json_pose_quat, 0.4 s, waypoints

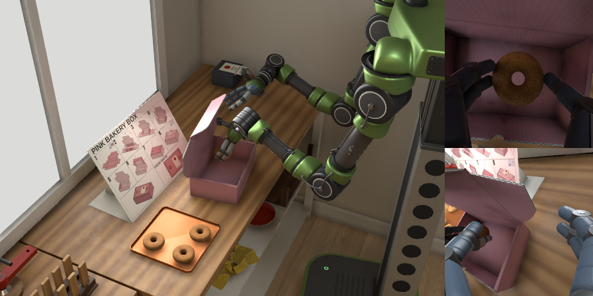R 610 -214 201, 71 49 -52, 36 -87 -33, 99, tips 0 -59 146, 12 58 147, -12 58 147. L 591 -38 109, 45 0 -89, -2 -100 -1, 63, tips 0 41 146, 12 -38 147, -12 -40 147. Base. Camera 163 1589 1414, 20 -77 -61, -97 -26 0
{"right": {"position": [0.610, -0.214, 0.201], "rotation": [0.235, -0.866, -0.091, -0.432], "gripper": 0.099, "thumb": [0.000, -0.059, 0.146], "index": [0.012, 0.058, 0.147], "middle": [-0.012, 0.058, 0.147]}, "left": {"position": [0.591, -0.038, 0.109], "rotation": [0.002, -0.972, 0.009, -0.233], "gripper": 0.063, "thumb": [0.000, 0.041, 0.146], "index": [0.012, -0.038, 0.147], "middle": [-0.012, -0.040, 0.147]}, "base": [0.000, 0.000, 0.000]}

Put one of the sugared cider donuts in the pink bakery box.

{"right": {"position": [0.610, -0.215, 0.201], "gripper": 0.100}, "left": {"position": [0.594, -0.061, 0.104], "rotation": [-0.003, -0.972, 0.008, -0.234], "gripper": 0.059, "thumb": [0.000, 0.039, 0.145], "index": [0.012, -0.037, 0.147], "middle": [-0.012, -0.038, 0.147]}}
